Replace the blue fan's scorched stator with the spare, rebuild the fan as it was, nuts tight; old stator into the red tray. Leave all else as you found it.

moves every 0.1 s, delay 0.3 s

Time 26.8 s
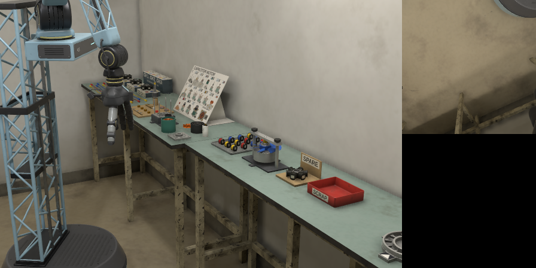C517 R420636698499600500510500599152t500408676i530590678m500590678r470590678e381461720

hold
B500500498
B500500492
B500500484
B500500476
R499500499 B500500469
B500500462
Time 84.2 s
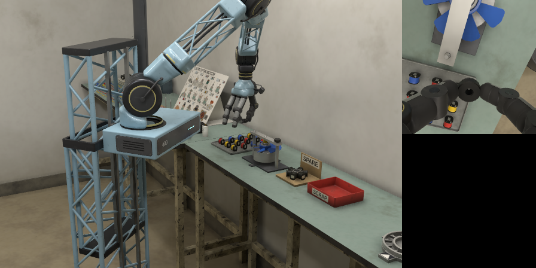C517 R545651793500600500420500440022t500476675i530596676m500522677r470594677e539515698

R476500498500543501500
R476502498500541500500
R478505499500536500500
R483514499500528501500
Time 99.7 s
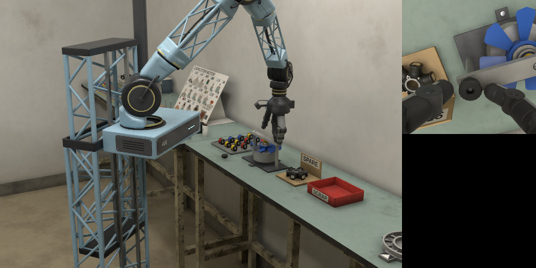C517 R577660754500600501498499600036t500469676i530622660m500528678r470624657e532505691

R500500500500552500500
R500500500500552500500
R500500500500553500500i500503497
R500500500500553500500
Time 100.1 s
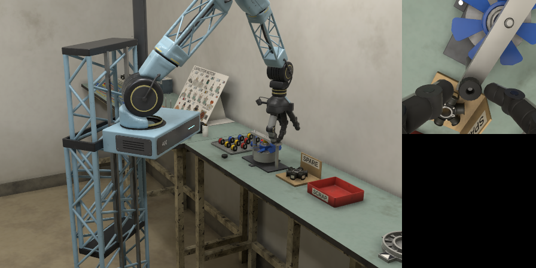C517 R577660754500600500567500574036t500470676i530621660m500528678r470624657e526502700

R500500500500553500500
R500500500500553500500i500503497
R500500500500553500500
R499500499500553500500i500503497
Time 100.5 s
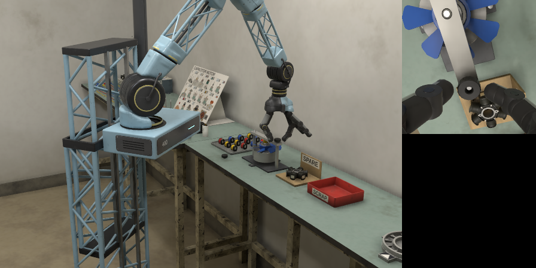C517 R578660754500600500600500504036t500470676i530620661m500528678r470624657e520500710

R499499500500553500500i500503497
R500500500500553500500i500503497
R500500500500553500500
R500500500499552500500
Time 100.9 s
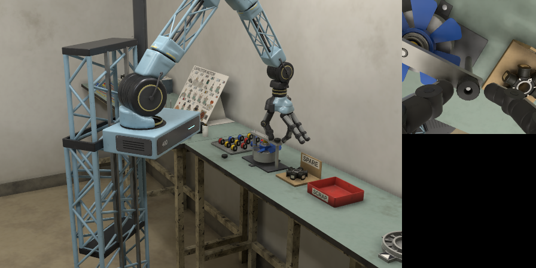C517 R578660754500600500573500432036t500470676i530618663m500528678r470624657e515500719

R500500500499552500500e488504521
R500501500500553500500i500506495
R500501499500554500500
R500500500500553500500
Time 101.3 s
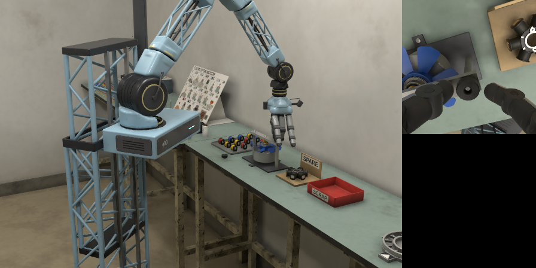C517 R578660754500600500503500400036t500470676i530616665m500528678r470624657e510501729

R500499500500550500500i500505496
R500500499500542500500i500505496
R500500499499530500500i500505496e486509524
R500500500499515500500i500504496
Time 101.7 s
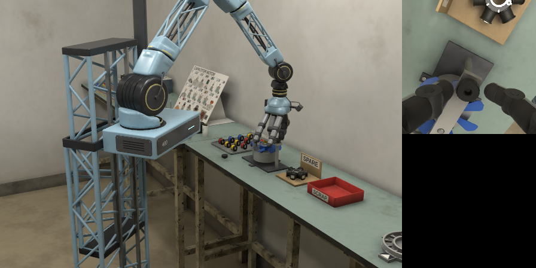C517 R578660754499600500431500428036t500470676i530618663m500528678r470624657e505503738

hold
Ri500503497
hold
Ri500503497
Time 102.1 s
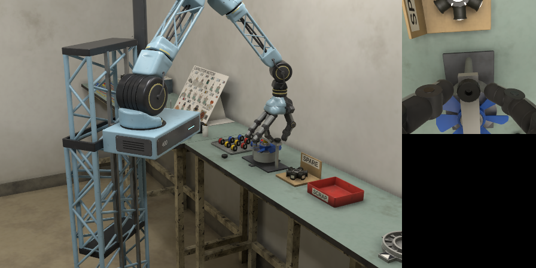C517 R578660754499600500406499466036t500470676i530623659m500528678r470624657e500506746

Ri500504496
R499500500
Ri500503497
hold
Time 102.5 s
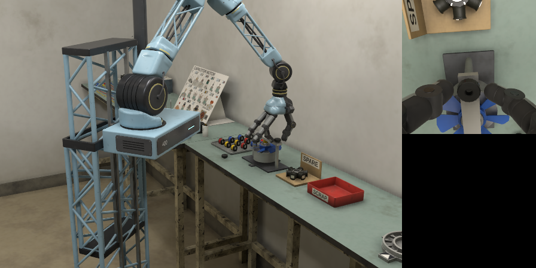C517 R578660754499600500406499466036t500470676i530622660m500528678r470624657e500506746

hold
R500499500500499500500t500503500i500504496m500498500
R500499500500498500500t500505500m500496500
R500500500500498500500t500505500m500496500
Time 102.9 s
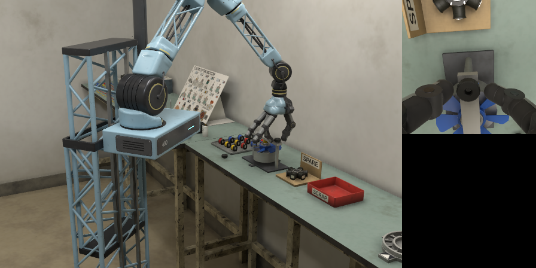C517 R578660754499600500406499466036t500470676i530620661m500528678r470624657e500506746

R500500500500498500500t500505500m500496500
R499500500500498500500t500505500m500496500
R499500500500498500500t500500499m500496500
R499500499500497500500t500499500m500495500
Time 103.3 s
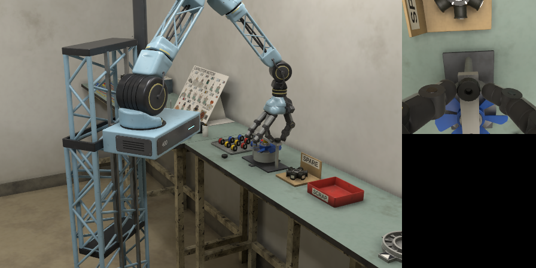C517 R578660754499600499407499464028t500474676i530620661m500525678r470624657e500506746

R500500499500495500500t500504499i500504496m500496499r500499501
R500499500500486500500t500510498i500501499m500491497r500495505
R500500500500475500500t500514496i500497502m500485494r500493506
R500500500500462500500i500494504m500484494r500493506
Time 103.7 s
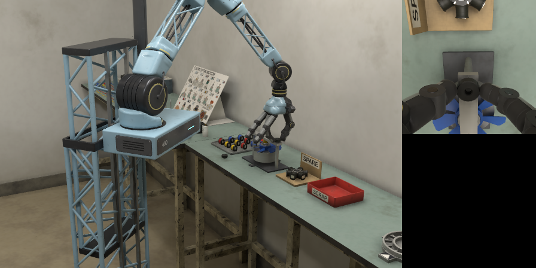C517 R577660754499600499408499460025t500473676i530620661m500522678r470624657e500506745

R499499500500453500500t500513496i500494504m500483494r500492506
R499499499500449500500i500497502m500483494r500492506
R499499499500448500500i500499500r500492506
R499499499500447500500r500492505
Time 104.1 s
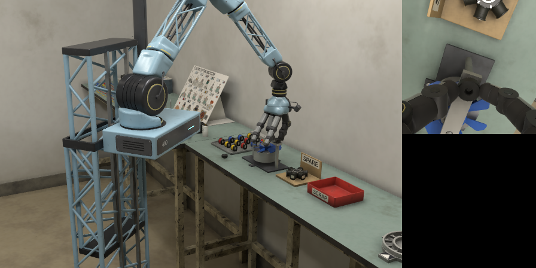C517 R578660754500600499434499425022t500476676i530611668m500521678r470618663e503504741

R499499499500446500500r500492505
R499499499500446501500
R499500499500446501500i500505497r500493504
R499500499500447500500
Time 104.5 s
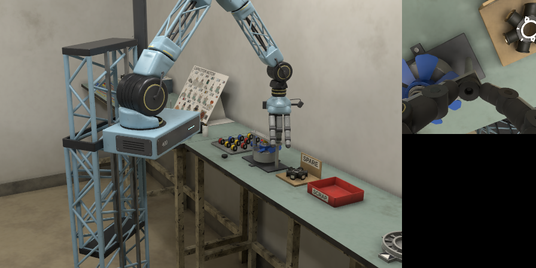C517 R577660754501600499506499400022t500477676i530603673m500521678r470608670e508501732

R499499499500447500500
R499499499500446500500
R500499499500446500500m500482493r500498501
R500499499500447500500
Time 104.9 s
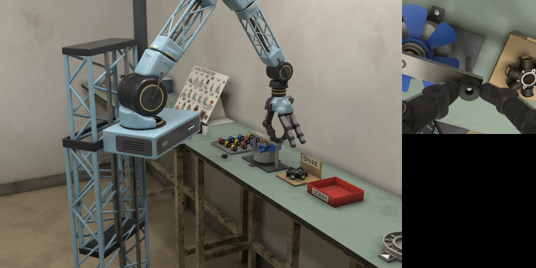C517 R577660754501600500575499434021t500477676i530606672m500522678r470601674e513500722

R500500499500447500500
R500499499500446500500
R500499499500446500500
R499500500499447500500
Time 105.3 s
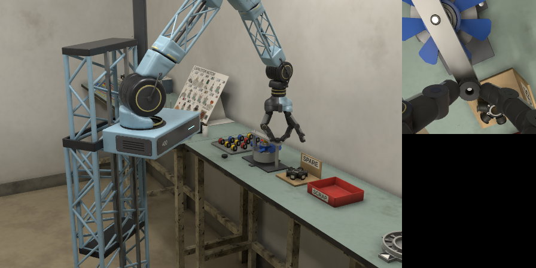C517 R577660754501600500600499508021t500477676i530608671m500522678r470599675e518500713

R499499500499447500500
R500499500500448500500
R500500500500449501500
R499499500500449500500
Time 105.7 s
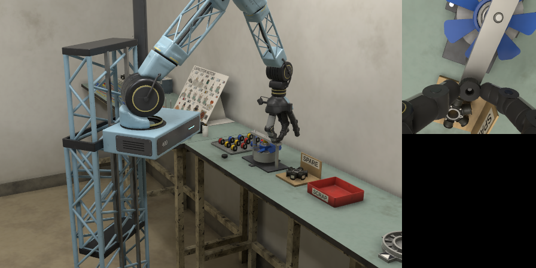C517 R577660754501600500564500577021t500477676i530608671m500522678r470599675e524501703

R499499500500449500500
R499499500500449500500
R499500500500449500500
R499500500500449500500
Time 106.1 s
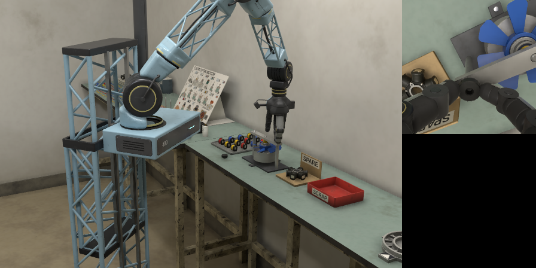C517 R577660754500600500493500600021t500477676i530608671m500522678r470599675e530504694

R499499500500450500500
R499500500500451500500
R499500500500451500500
R499499500500451500500
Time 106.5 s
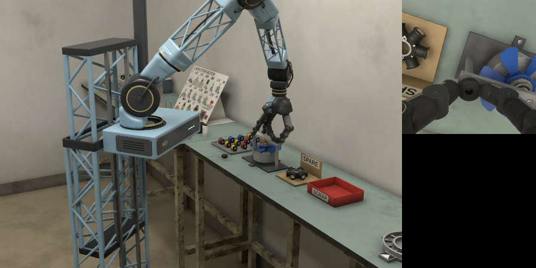C517 R578660754500600500426500567021t500477676i530608671m500522678r470599675e536508684

R498500500499452500500
R498500499499452500500
R498500499500453500500
R498500499500454500500
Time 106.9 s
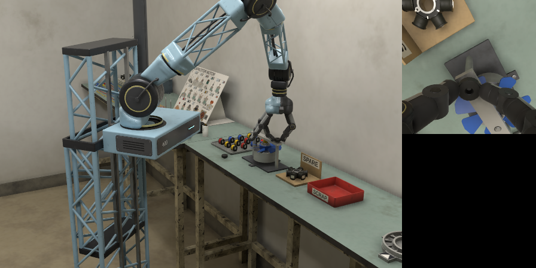C517 R578660754500600500400500501021t500477676i530608671m500522678r470599675e541514675

R498499499500455500500
R498500500500458500500
R499500499500464500500
R498500499499475500500
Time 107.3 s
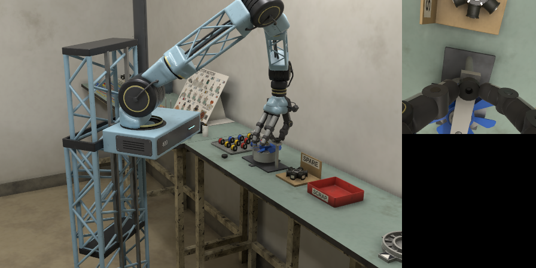C517 R577660754500600500422500437021t500477676i530608671m500521678r470599675e546521667

R498500499499489500500
hold
R499500499500500501500
hold
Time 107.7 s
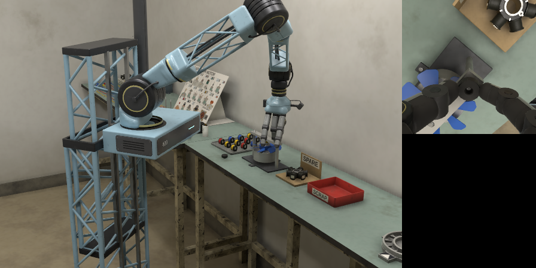C517 R577660754501600500459500409021t500477676i530608671m500521678r470599675e549526662

hold
hold
R498500499500502500500t500506498m500491497r500499500
R498500499500503500500t500499500m500499500r500501500
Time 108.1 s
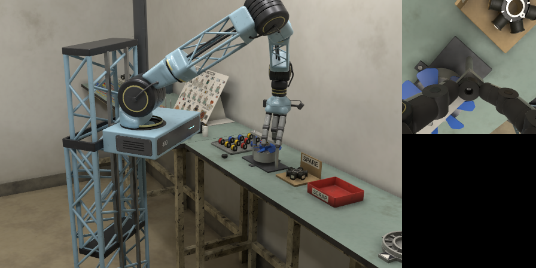C517 R577660754500600500460500409021t500477676i530608671m500521678r470599675e550527662

R499500499500503500500m500501500r500501500
R499500500500505500500
R499500500500515501500t500500499m500501500r500499500e499497504
R499500500500526501500t500499500m500501500
R500500499500536500500t500495500i500501499m500505500r500501499
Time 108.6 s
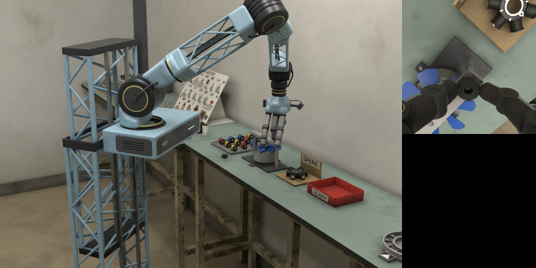C517 R577660754500600500457500410024t500475676i530608671m500522678r470600675e549526662

R500500499500543500500t500494500i500508494m500506500r500514492
R500499500500546500500t500494499i500511492m500504500r500516490
R501499500500547500500t500498500i500511492r500515490
R500499500500547500500i500507495r500511491
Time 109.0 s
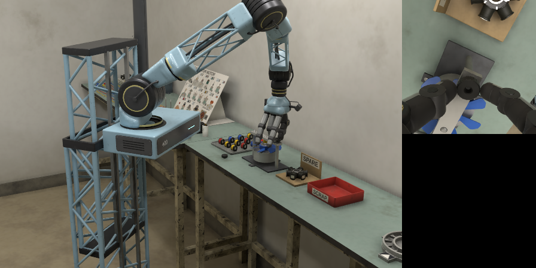C517 R577660754500600500429500430028t500473676i530607671m500524678r470599675e548523665

R499500500500548500500t500501500i500509492r500511491e489487517
R500500500500549501500i500505495
R500500500500549501500i500505496
R500499500500548500500t500501500i500505496r500502498
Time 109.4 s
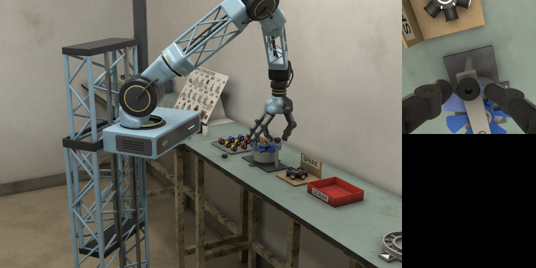C517 R577660754500600500400500491037t500468676i530617664m500528678r470616664e542515673

R499499500500549500500
R500499499500550500500i500505496r500501499
R500500499500550500500
R500500500500551500500
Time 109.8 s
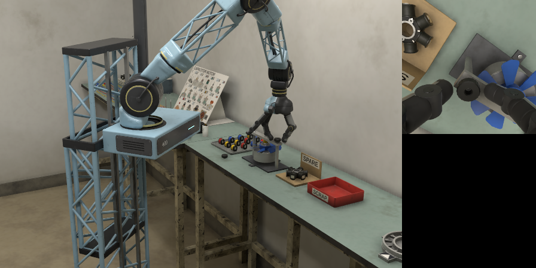C517 R577660754499600500420500560036t500469676i530620661m500528678r470624658e538510681

R500500500500551500500i500502498
R500500500500551500500
R500500500500551500500
R500499500500551500500
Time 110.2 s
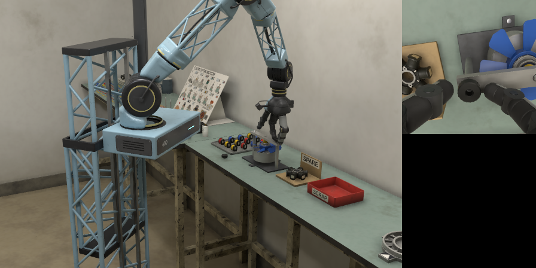C517 R577660754500600500482500598035t500470676i530623659m500528678r470625657e532505691

R499500500500552500500
R499500500500553500500
R499499500500553500500
R500499500500553500500
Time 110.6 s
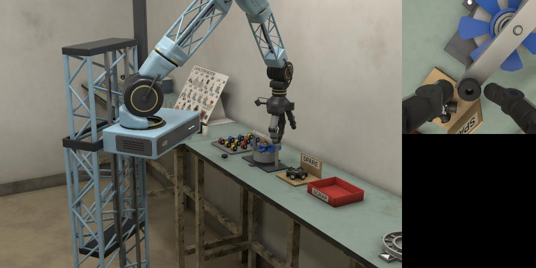C517 R577660754500600500555500583035t500470676i530623659m500528678r470625657e526502700

R500500500500553499500
R500500500500553499500
R499500500500553500500
R500500500500553500500
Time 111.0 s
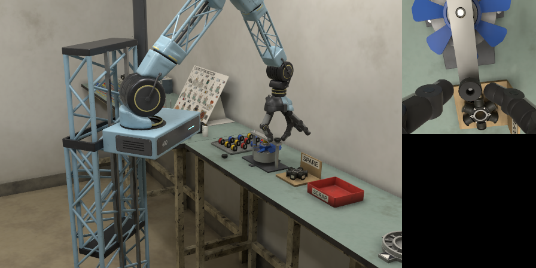C517 R577660754500600500598500519035t500470676i530623659m500528678r470625657e520500710

R500500500500553500500
R500500500500553500500
R500500499500553500500
R500500500500553500500
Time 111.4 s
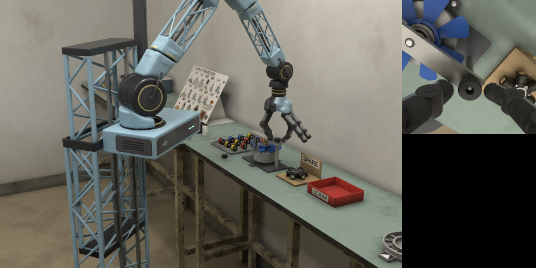C517 R577660754500600500583500444035t500470676i530623659m500528678r470625657e515500720

R500500500500553500500
R500500500500553500500
R500500500500553500500
R500500500500553500500
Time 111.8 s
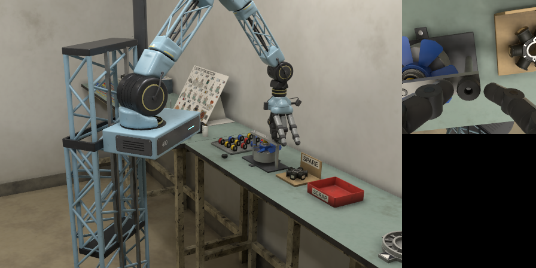C517 R577660754500600500518500402035t500470676i530623659m500528678r470625657e509501729

R500500500499552500500
R500501499499550500500
R500501500500542500500
R499500499500533500500e487509522
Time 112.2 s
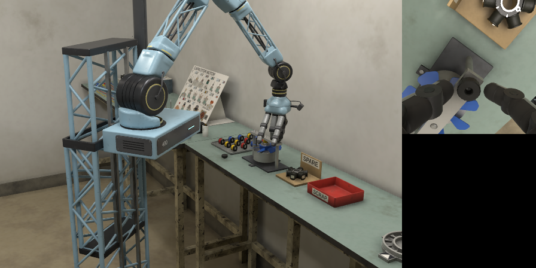C517 R577660754500600500442500418035t500470676i530623659m500528678r470625657e504503738

R500500499500518500500
hold
R500500499500500500500
hold
